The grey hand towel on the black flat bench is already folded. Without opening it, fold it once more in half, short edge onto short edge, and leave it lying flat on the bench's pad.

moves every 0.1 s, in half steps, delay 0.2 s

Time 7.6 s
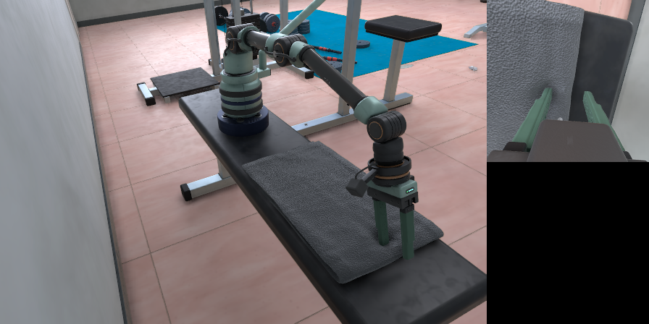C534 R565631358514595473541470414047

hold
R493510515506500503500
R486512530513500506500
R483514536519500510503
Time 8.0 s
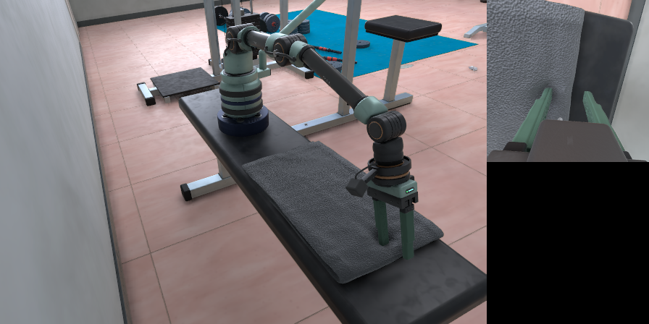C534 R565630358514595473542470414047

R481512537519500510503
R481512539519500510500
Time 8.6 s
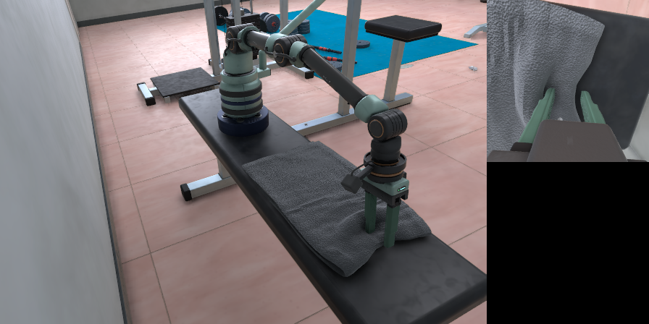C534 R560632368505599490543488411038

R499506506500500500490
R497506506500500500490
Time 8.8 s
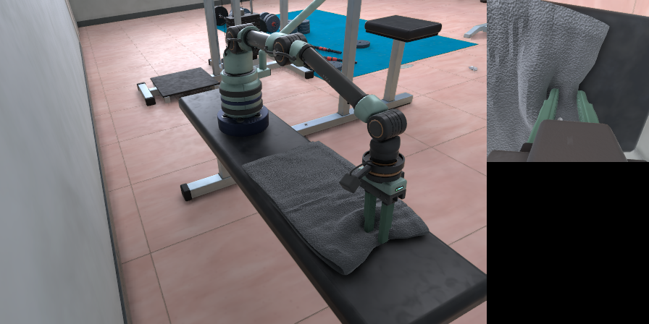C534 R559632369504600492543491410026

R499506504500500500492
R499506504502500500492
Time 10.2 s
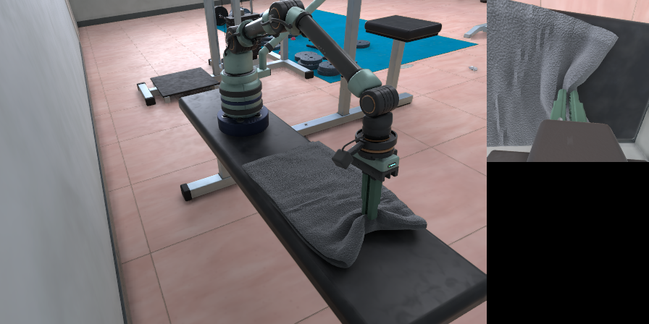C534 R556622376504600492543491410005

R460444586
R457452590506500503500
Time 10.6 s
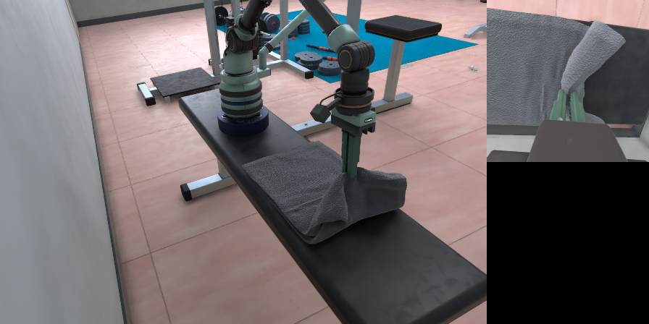C534 R548608393503600493543492410005

R467486567
R483494540
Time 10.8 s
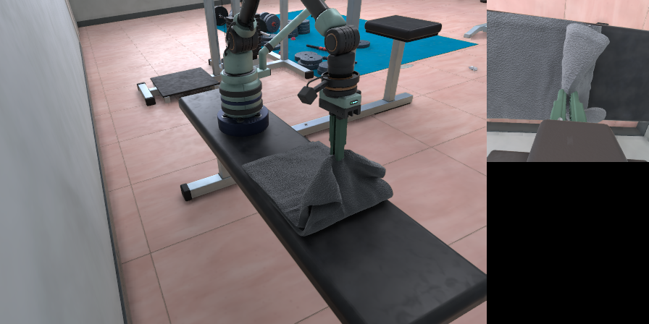C534 R543603402503600494543494410005

hold
hold
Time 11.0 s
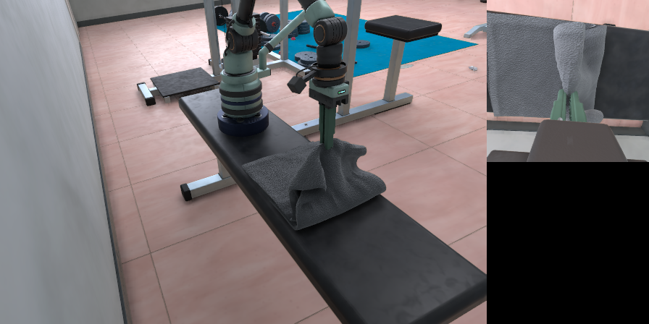C534 R539602410502600495543495410005

hold
hold
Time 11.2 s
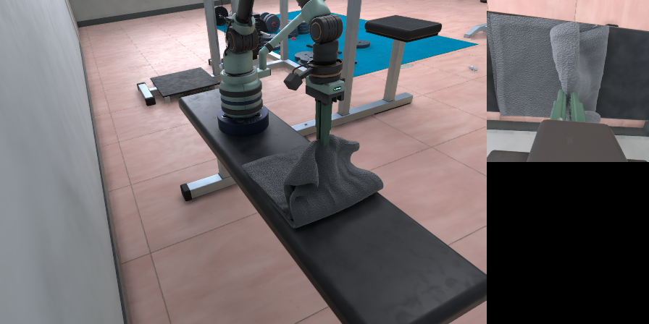C534 R539602412502600496544495410005

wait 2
R487500526502500500500
R474500554504500503500
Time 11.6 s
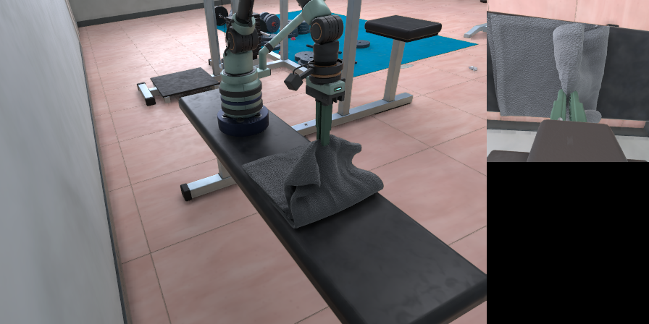C534 R539602412502600496544496410005

R464502575504500503500
R459508588506500503500
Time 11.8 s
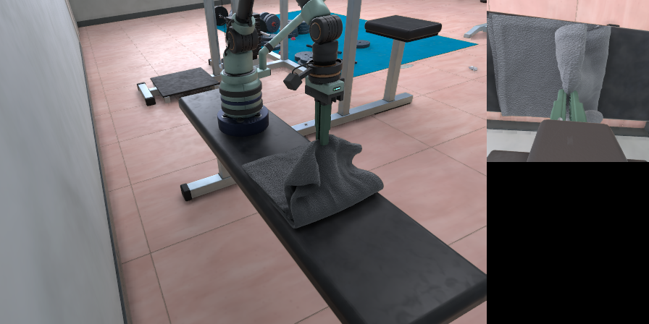C534 R538602414502600497544496410005

R457516592506500503500
R459524590506500503500
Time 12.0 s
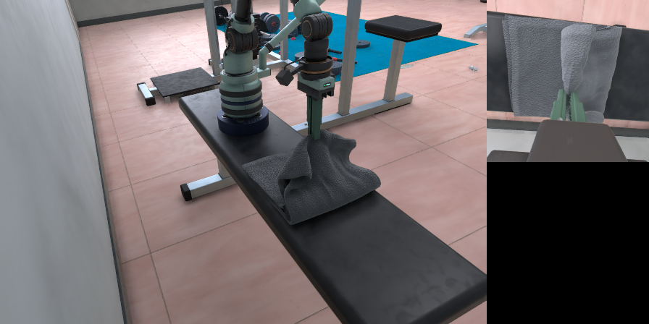C534 R534602421501600498544497410004

R460538586506500503500
R464550575
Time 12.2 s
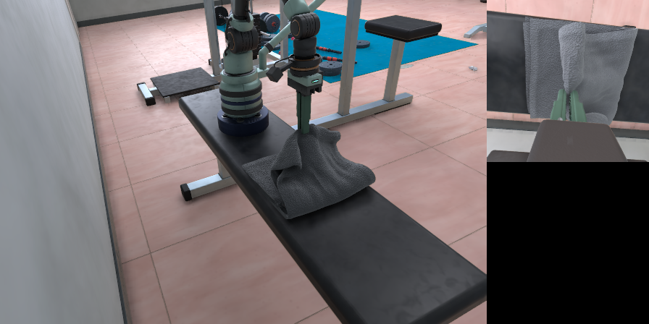C534 R529604431501600499544499410004

R476556553504500503500
R487556528
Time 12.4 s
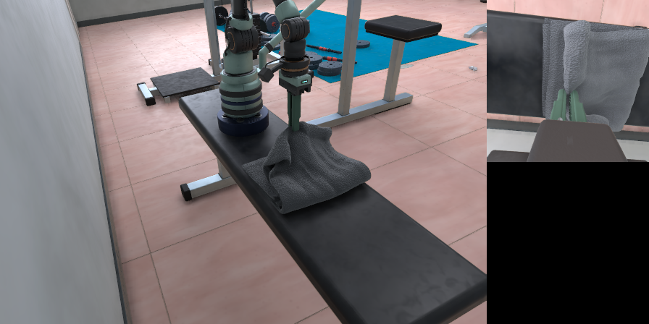C534 R525608441500600500544501410004

R494546513
R497532506
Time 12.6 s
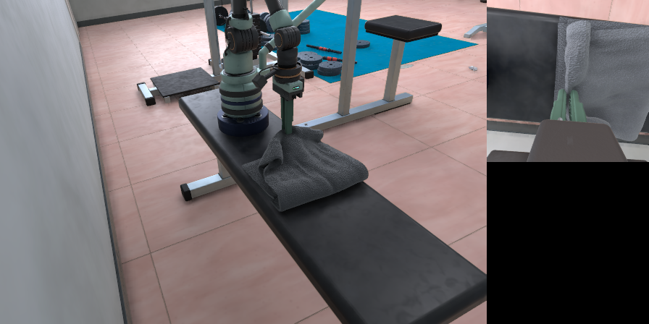C534 R522614447499600502544502410004

R500514500
R500504500
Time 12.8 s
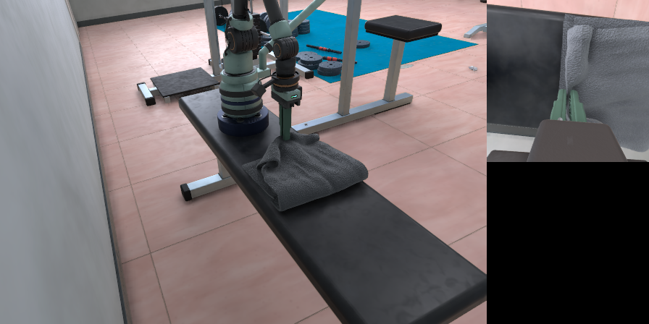C534 R521619449499600502544502410004

hold
hold
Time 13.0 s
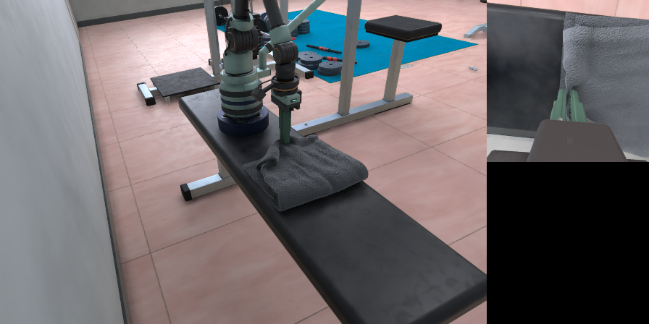C534 R521621449499600502544502410004

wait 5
R500502502498500500528
R497504504498500500540
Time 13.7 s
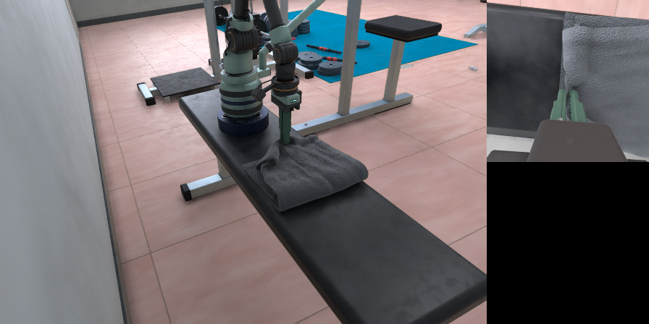C534 R521621449499600502544502410004

R491504506502500500540
R482506507504500503540
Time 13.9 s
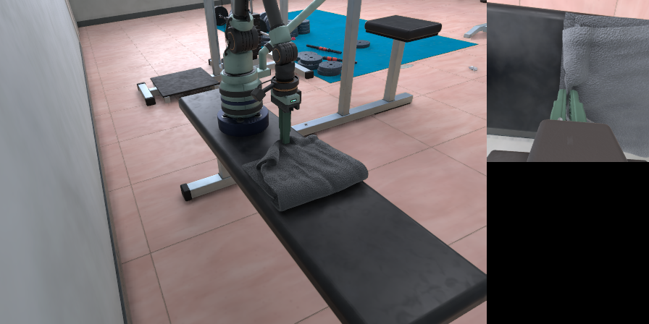C534 R521622449499600501544501410004

R471510503506500503525
R458512494506500501500
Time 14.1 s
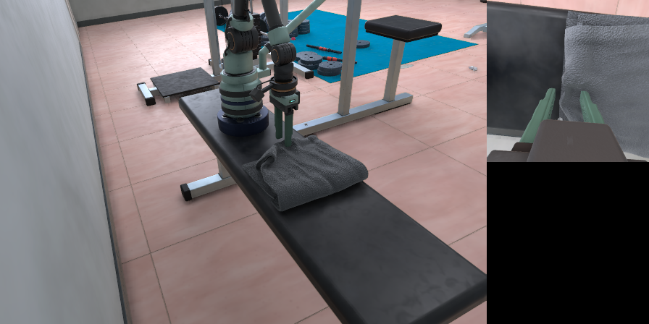C534 R519622450499600502544502410047

R446508482
R440506473498500498500
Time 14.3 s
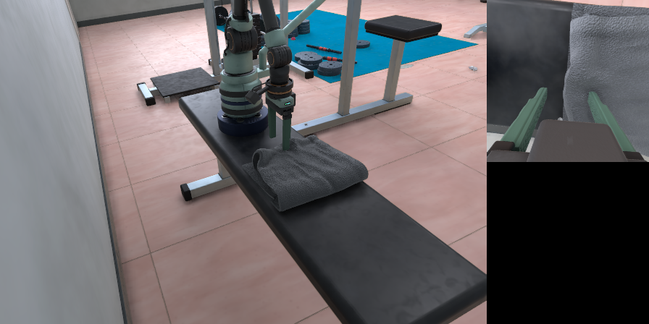C534 R515623450498600504544505410062

R434504470494500497500
R432502471492500497500
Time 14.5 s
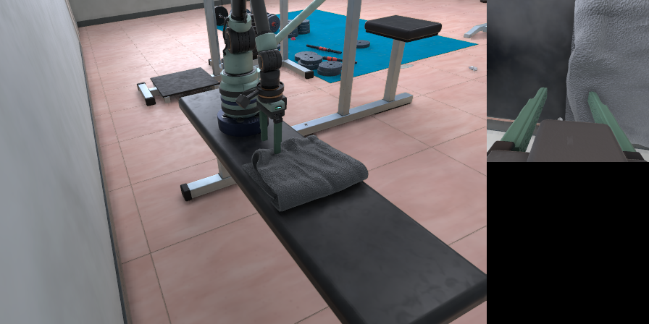C534 R509624447498600505543505410062

R431496475494500499500
R435486480496498499500
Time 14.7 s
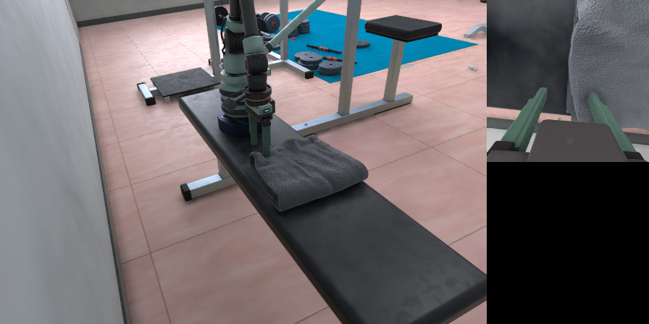C534 R501625444499600503543503410062

R448466484
R464448487498500500518
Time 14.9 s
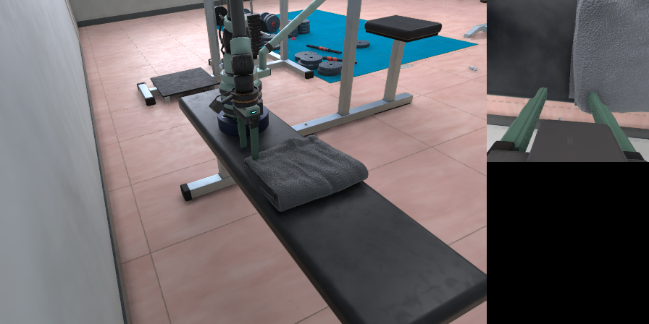C534 R494624441500600501544501410062

R479430492
R490416498
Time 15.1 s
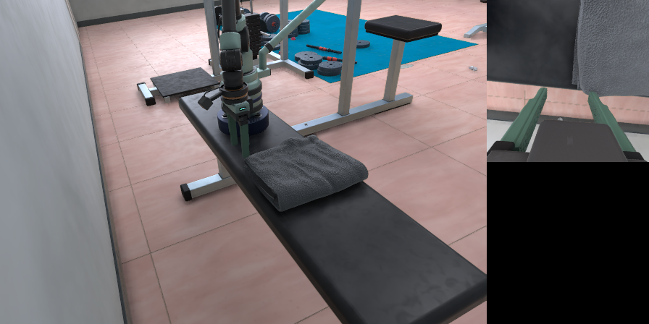C534 R489620440500600500544500410062

R505414497
R513422494
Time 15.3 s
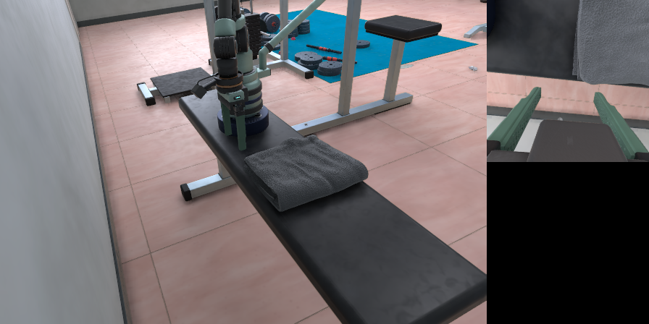C534 R487611439500600500544500410080

R513452496
R506484499
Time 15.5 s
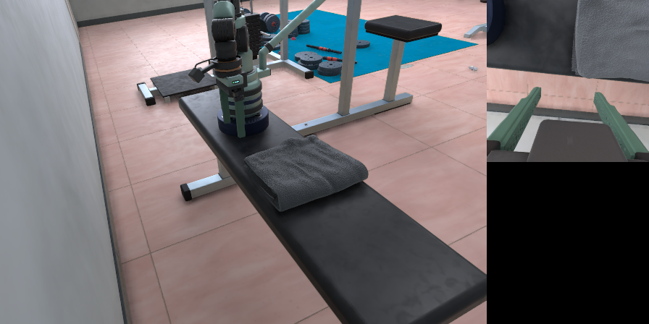C534 R488602439500600500544500410080

hold
hold
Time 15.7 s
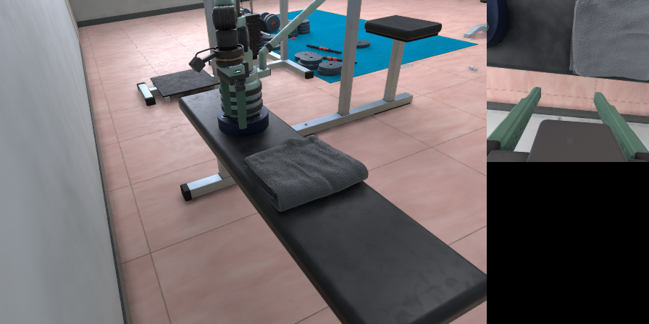C534 R489598439500600500544500410080

hold
hold
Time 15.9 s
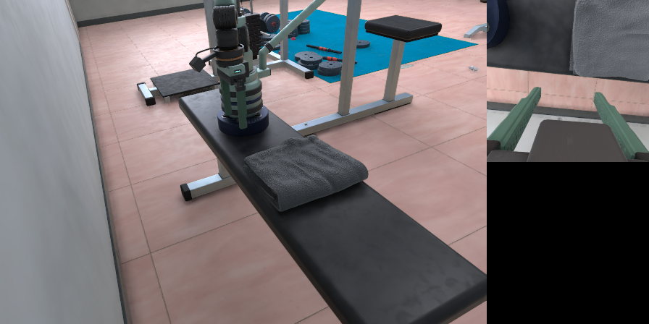C534 R489598439500600500544500410080

hold
hold
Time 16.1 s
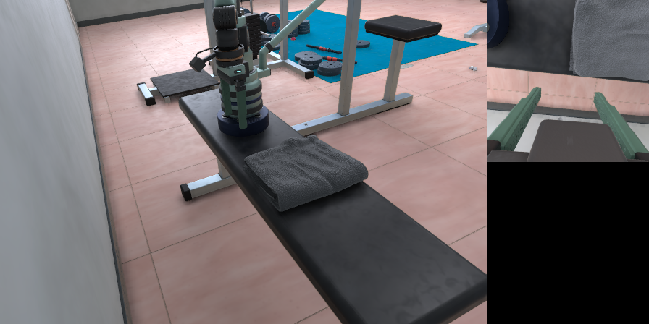C534 R489598439500600500544500410080

hold
hold
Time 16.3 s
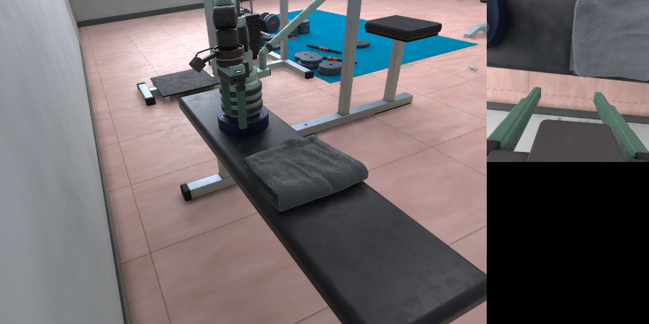C534 R489598439500600500544500410080

hold
hold
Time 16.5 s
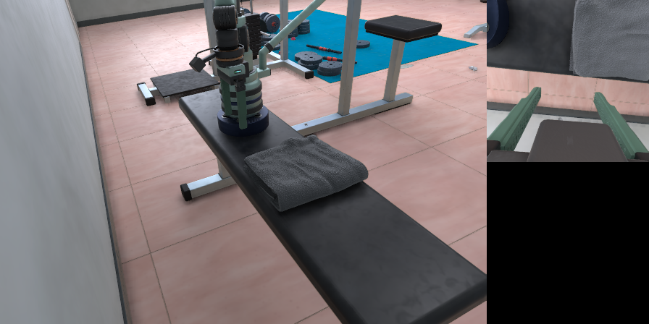C534 R489598439500600500544500410080

done
